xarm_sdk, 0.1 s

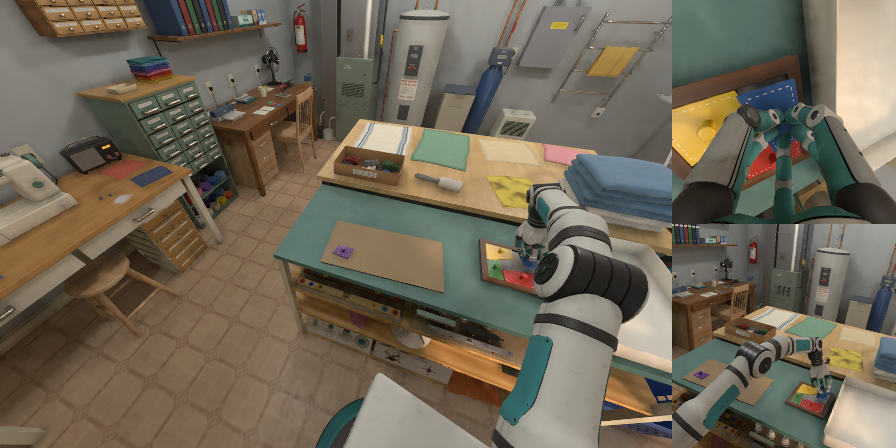R 790 -94 64, 6 -37 -93, -82 -55 16, 11, tips 0 -14 147, 14 -5 147, 9 11 146, -7 10 147, -12 -4 147. Base. Camera 12 230 702, 59 38 -71, 54 -84 0
arm.set_servo_cartesian([790.2, -94.4, 63.8, 170.2, -19.7, -53.0])
arm.set_gripper_position(59)
arm.move_thumb(0.0, -14.2, 146.6)
arm.move_index(14.4, -5.1, 146.7)
arm.move_middle(8.8, 11.2, 146.0)
arm.move_ring(-7.1, 9.7, 146.7)
arm.move_little(-12.3, -4.2, 146.6)
base.move(0.0, 0.0, 0.0)

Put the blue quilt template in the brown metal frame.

arm.set_servo_cartesian([791.2, -94.6, 53.0, 170.2, -19.8, -53.3])
arm.set_gripper_position(0)
arm.move_thumb(0.0, -5.6, 142.0)
arm.move_index(0.2, -0.8, 138.6)
arm.move_middle(1.6, 0.2, 138.9)
arm.move_ring(1.9, 0.5, 139.5)
arm.move_little(-0.1, -1.0, 140.3)
